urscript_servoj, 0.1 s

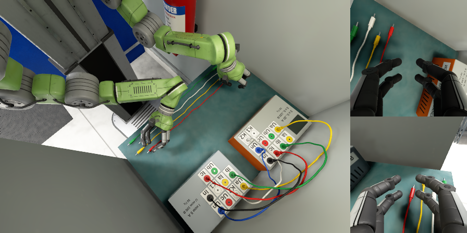R joints -49 -23 74 31 17 -155 -81, 378 -116 64, 18 -84 -52, -98 -17 -7, 28, tips 18 -22 147, 18 22 147, -18 21 147, -18 -21 147. L joints 4 -32 64 82 20 -116 -135, 479 309 112, 30 35 -89, 90 20 38, 27, tips 19 22 146, 18 -21 147, -18 -21 147, -18 21 147. Torso joints 741. Base. Camera 542 -99 746, -24 19 -95, 76 65 -6
servoj([-0.8579, -0.4060, 1.2981, 0.5331, 0.2925, -2.7088, -1.4052]) # right
rq_move(199) # right
set_thumb([0.018, -0.022, 0.147]) # right
set_index([0.018, 0.022, 0.147]) # right
set_middle([-0.018, 0.021, 0.147]) # right
set_ring([-0.018, -0.021, 0.147]) # right
servoj([0.0748, -0.5579, 1.1234, 1.4373, 0.3440, -2.0245, -2.3581]) # left
rq_move(200) # left
set_thumb([0.019, 0.022, 0.146]) # left
set_index([0.018, -0.021, 0.147]) # left
set_middle([-0.018, -0.021, 0.147]) # left
set_ring([-0.018, 0.021, 0.147]) # left
set_torso([0.741])
set_base([0.000, 0.000, 0.0000])

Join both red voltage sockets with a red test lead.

servoj([-0.8723, -0.3417, 1.2658, 0.4330, 0.3347, -2.7576, -1.3744]) # right
rq_move(200) # right
set_index([0.018, 0.021, 0.147]) # right
servoj([0.0678, -0.5586, 1.1224, 1.4385, 0.3344, -2.0254, -2.3547]) # left
set_thumb([0.019, 0.021, 0.146]) # left
